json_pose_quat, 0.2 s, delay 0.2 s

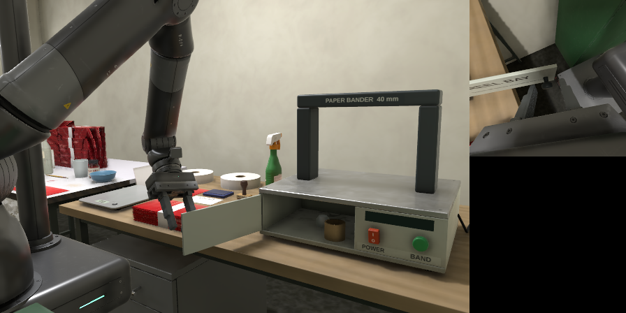R 116 378 84, 58 -27 -77, -25 -96 14, 46. Camera 662 -183 343, -57 81 -14, 82 58 -2
{"arm": {"position": [0.116, 0.378, 0.084], "rotation": [0.109, 0.936, -0.097, 0.319], "gripper": 0.046}}

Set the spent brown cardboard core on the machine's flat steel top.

{"arm": {"position": [0.129, 0.418, 0.146], "rotation": [0.015, 0.932, -0.029, 0.362]}}
